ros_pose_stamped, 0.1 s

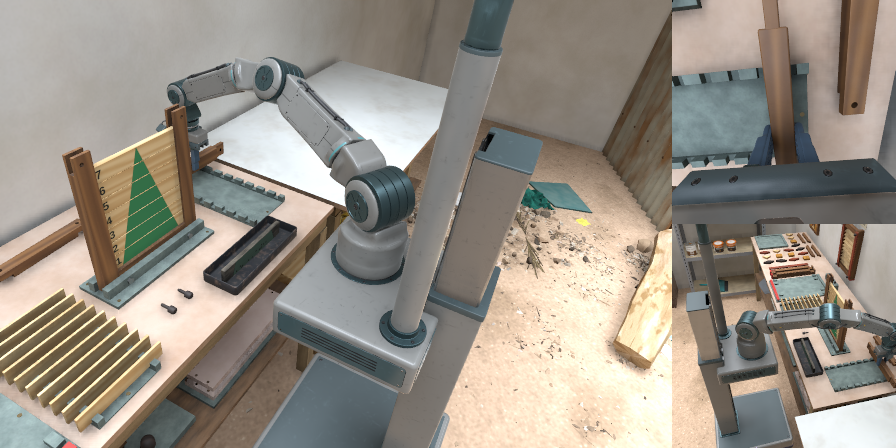R 720 -190 66, 0 0 -100, 100 -1 0, 25. Base. Camera -167 770 827, 30 -74 -60, -89 -45 10
pose: {position: {x: 0.7202, y: -0.1903, z: 0.0659}, orientation: {x: -0.712, y: -0.702, z: 0.001, w: 0.001}}
gripper: {position: 0.0253}
base: {forward: 0.0000, left: 0.0000, turn_left: 0.000}

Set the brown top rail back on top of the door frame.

pose: {position: {x: 0.7158, y: -0.1901, z: 0.1199}, orientation: {x: -0.712, y: -0.703, z: 0.001, w: 0.001}}
gripper: {position: 0.0000}
